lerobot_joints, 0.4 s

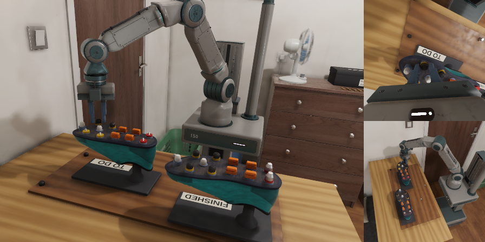R joints 24 32 -17 88 10 61 108, 508 -321 1012, 0 0 -100, -48 88 0, 24. Torso joints 517. Base. Camera 1203 183 1334, -89 -27 -36, -31 95 6
{"j1.pos": 24.0, "j2.pos": 31.9, "j3.pos": -16.8, "j4.pos": 88.4, "j5.pos": 10.0, "j6.pos": 61.4, "j7.pos": 108.2, "grip.pos": 22, "t1.pos": 517.0, "forward.pos": 0.0, "left.pos": 0.0, "turn_left.pos": 0.0}

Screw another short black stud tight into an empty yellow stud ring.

{"j1.pos": 32.1, "j2.pos": 31.1, "j3.pos": -5.0, "j4.pos": 88.2, "j5.pos": 2.9, "j6.pos": 61.2, "j7.pos": 57.8, "grip.pos": 22, "t1.pos": 517.0, "forward.pos": -0.1, "left.pos": 0.0, "turn_left.pos": 0.0}
